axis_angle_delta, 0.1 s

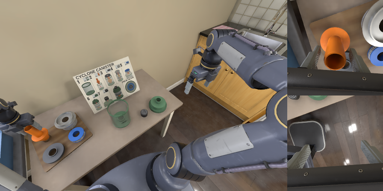R 293 -422 354, 0 0 -100, 0 -100 0, 110. L 530 432 140, -1 0 -100, 0 -100 0, 62. Base. Camera 43 -31 748, 59 -26 -76, -40 -92 0

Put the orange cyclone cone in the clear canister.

right position: 0.0 0.0 0.0
left position: 0.0 -0.1 0.1; rotation: -0.45 -0.89 0.01 0.5; gripper: 3.3
base: 0.0 0.0 0.0
